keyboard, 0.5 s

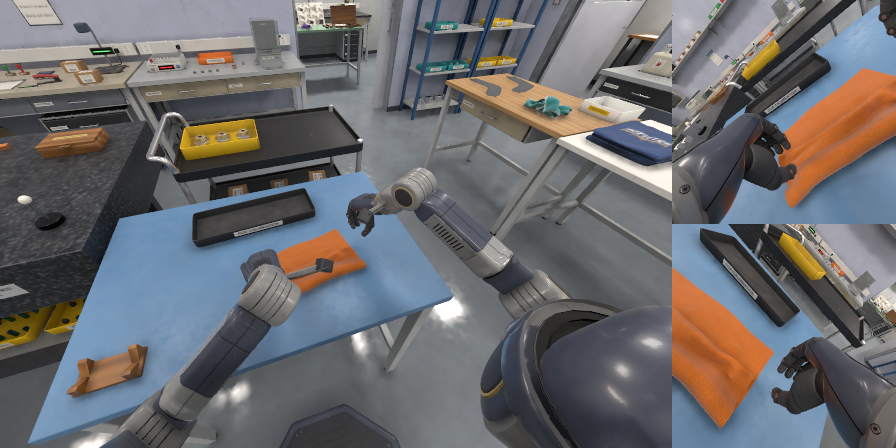R 67 500 467, -3 100 2, -62 -3 79, 23, tips 15 28 124, 21 66 125, 4 66 125, -13 66 122, -28 68 109. L -147 510 309, -8 99 15, 44 17 -88, 23, tips 15 -28 124, 21 -66 126, 4 -66 125, -12 -66 121, -28 -68 109. Base. Camera 1378, 0 72 70, 100 0 0

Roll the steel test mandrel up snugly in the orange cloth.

R> d50 r8 w33 i1 q3 j1 x1 L> d83 f5 s41 i12 q2 j6
